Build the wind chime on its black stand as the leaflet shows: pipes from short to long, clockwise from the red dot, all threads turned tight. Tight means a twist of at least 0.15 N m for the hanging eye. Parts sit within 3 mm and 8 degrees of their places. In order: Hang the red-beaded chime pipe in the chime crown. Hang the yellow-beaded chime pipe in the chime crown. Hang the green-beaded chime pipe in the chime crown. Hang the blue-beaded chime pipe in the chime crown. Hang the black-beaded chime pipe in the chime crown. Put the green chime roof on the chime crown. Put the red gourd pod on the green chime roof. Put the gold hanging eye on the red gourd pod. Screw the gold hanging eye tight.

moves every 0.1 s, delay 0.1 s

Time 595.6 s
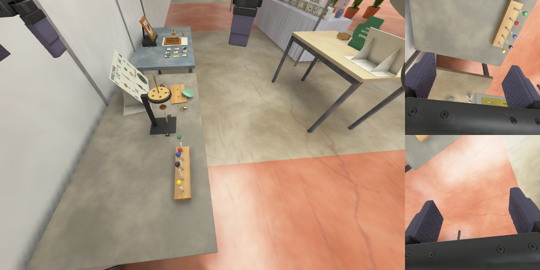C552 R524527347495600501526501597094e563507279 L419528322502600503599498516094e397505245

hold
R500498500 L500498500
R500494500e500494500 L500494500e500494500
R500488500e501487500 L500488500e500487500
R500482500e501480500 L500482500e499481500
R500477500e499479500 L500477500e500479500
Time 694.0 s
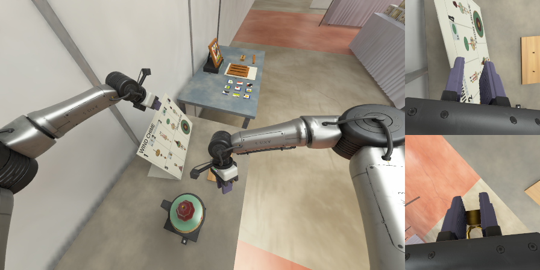C552 R521628287512588453458547578021e591558297 L449600371525584548589500454025e398560278

R487486492504518494500
R490489494500518493500
R493491495496518493500
R494492495495518492500
R494493495495518492500
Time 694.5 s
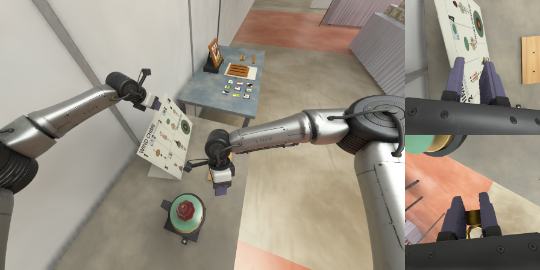C552 R516621284507588452491548587021e589552297 L449600371525584548589500454025e398560278

R494493496495518492500e494493500
R494493496495518492500
R494492495495517491500
R493492495495517491500
R493492495495517492500
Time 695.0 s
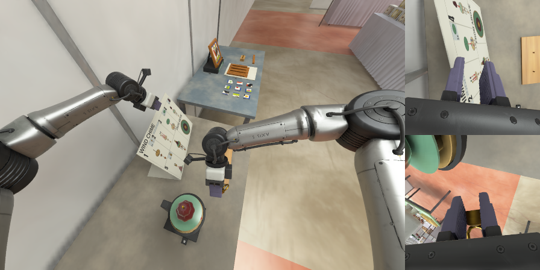C552 R513618281503582443525555580021e586549297 L449600371525584548589500454025e398560278

R496495497497511495500
hold
R500500500
hold
R499500500499501500500
R497497498498508497500
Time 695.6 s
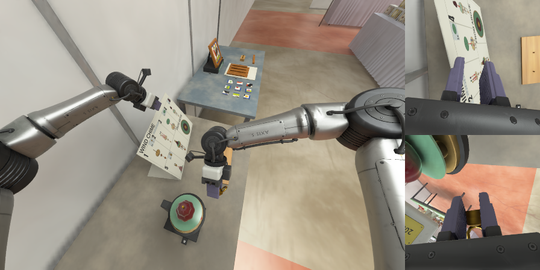C552 R511616280500580440539555574021e586548297 L449600371525584548589500454025e398560278

R494493496496514494500
R493491495495517492500
R492491495495518492500
R492491495495518492500e496491498
R491491495495518492500
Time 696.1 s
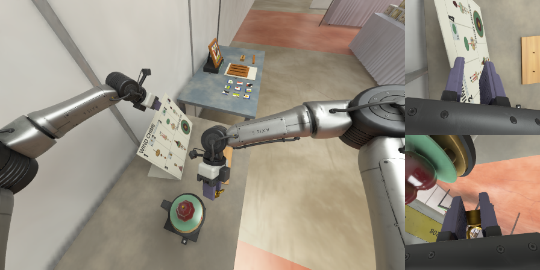C552 R508613278493576435562554556021e586546296 L449600371525584548589500454025e398560278

R491490495495518491500
R491490495495518491500
R491490495494518492500
R491490495494518492500
R491490495495518492500
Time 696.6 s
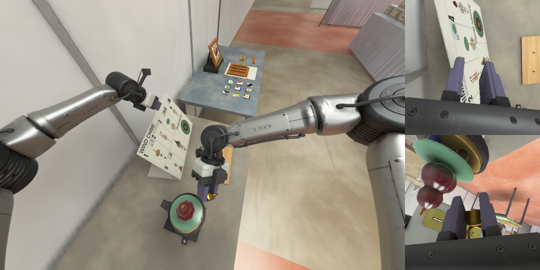C552 R503608276482571432584547528021e585541295 L449600371525584548589500454025e398560278

R491491494495518492500
R491491495495518492500
R491490495495518492500
R491490495495517492500e497484494
R491490496495517492500
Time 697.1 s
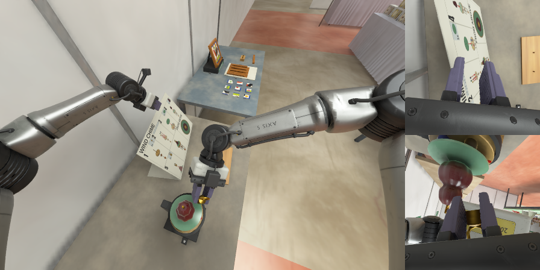C552 R499603273471569433594535495021e585536293 L449600371525584548589500454025e398560278

R491491496495518492500
R491491495495518492500
R491491495495518492500
R491491496495518492500
R492491496495518492500
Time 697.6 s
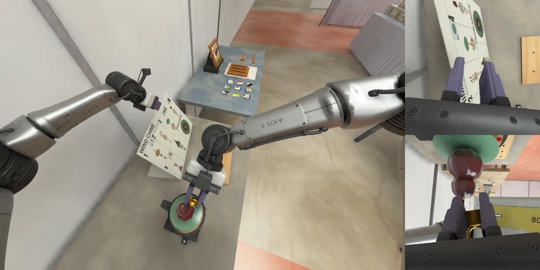C552 R494598271460568438591520463021e583527289 L449600371525584548589500454025e398560278

R492492497495518492500
R493494497495518491500
R494496498495517492500
R494503497496513494500
R494510497498507497500
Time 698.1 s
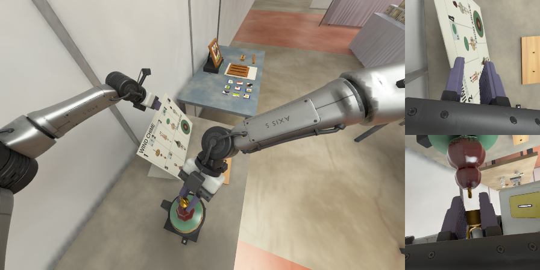C552 R490595269452569446576503435021e581519285 L449600371525584548589500454025e398560278

R496509498499503499500
hold
hold
hold
hold
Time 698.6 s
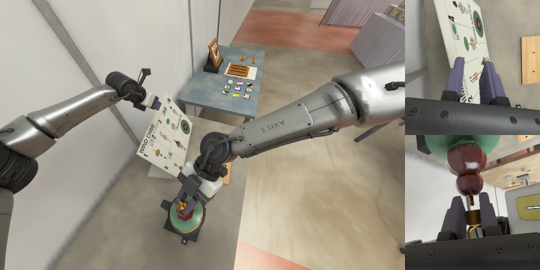C552 R489598268451569447573500432021e579519286 L449600371525584548589500454025e398560278

hold
R499501500
R499503500
R499505500
R500505500
R500505500
hold
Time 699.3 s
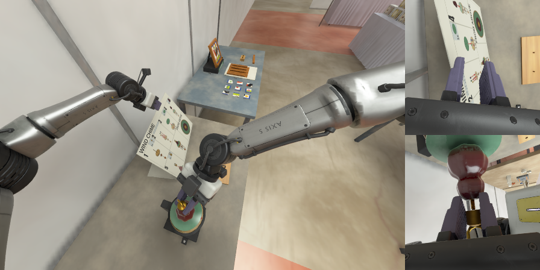C552 R489599268451569447574500432021e578520287 L449600371525584548589500454025e398560278

hold
hold
R500502500
R500504500500500500521
hold
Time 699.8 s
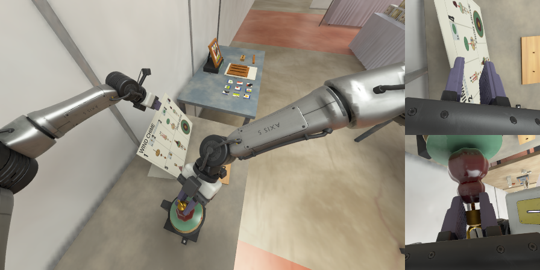C552 R489601268451569447574500432021e578521287 L449600371525584548589500454025e398560278

hold
hold
hold
hold
hold
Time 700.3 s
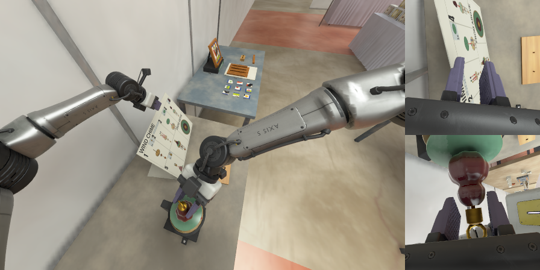C552 R489601268451569447574500432042e577521287 L449600371525584548589500454025e398560278

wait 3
Re503503502
Re509513506
Re515522509
Re517527510
Re517529510
